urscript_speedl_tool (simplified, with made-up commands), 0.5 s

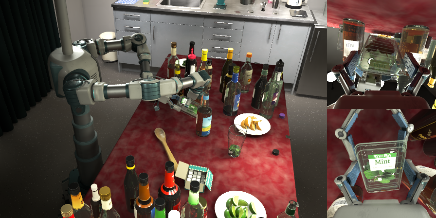R 128 962 1443, -33 90 29, 33 -18 93, 92. L 106 976 1450, 89 38 -25, 22 10 97, 95. Camera 1963, 0 57 82, 100 0 0

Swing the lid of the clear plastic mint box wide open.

right: speedl(in_tool([-0.006, -0.002, -0.003, -0.02, -0.01, 0.00]), a=5)
right: rq_move(33)
left: speedl(in_tool([0.005, 0.000, -0.002, 0.01, 0.00, -0.02]), a=5)
left: rq_move(27)
